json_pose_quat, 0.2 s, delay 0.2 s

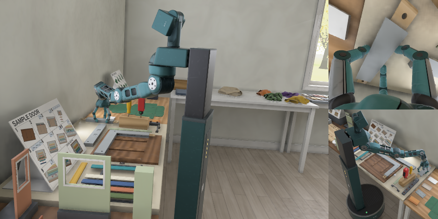R 601 -355 821, -1 3 -100, -22 98 3, 63, tips 0 -43 152, 33 19 152, -33 19 152. Base. Camera -344 1295 1379, 29 -93 -24, -95 -31 7
{"arm": {"position": [0.601, -0.355, 0.821], "rotation": [0.001, 0.109, -0.994, -0.017], "gripper": 0.063, "thumb": [0.000, -0.043, 0.152], "index": [0.033, 0.019, 0.152], "middle": [-0.033, 0.019, 0.152]}, "base": [0.000, 0.000, 0.000]}

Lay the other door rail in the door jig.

{"arm": {"position": [0.600, -0.355, 0.828], "gripper": 0.047, "thumb": [0.000, -0.032, 0.151], "index": [0.027, 0.012, 0.150], "middle": [-0.026, 0.012, 0.150]}}
